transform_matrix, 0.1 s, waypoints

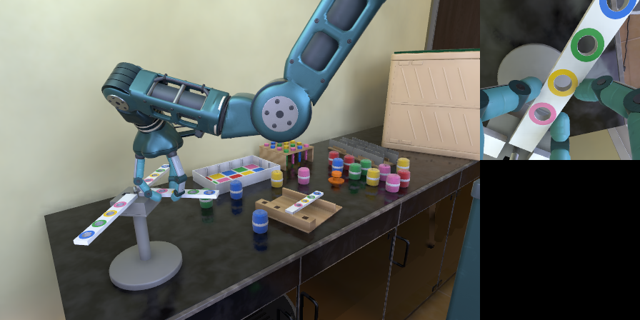R 429 242 202, -4 -6 -100, -72 69 -2, 31, tips 0 -27 152, 20 11 151, -20 11 151. Base. Camera -167 448 475, 79 -52 -32, -56 -83 -4
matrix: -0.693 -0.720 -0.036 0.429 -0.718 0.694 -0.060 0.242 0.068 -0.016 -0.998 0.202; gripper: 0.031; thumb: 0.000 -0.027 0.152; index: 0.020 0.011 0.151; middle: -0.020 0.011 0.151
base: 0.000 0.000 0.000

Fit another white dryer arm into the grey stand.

matrix: -0.693 -0.721 -0.030 0.428 -0.718 0.693 -0.061 0.242 0.065 -0.020 -0.998 0.201; gripper: 0.016; thumb: 0.000 -0.017 0.148; index: 0.017 0.004 0.150; middle: -0.019 0.005 0.150
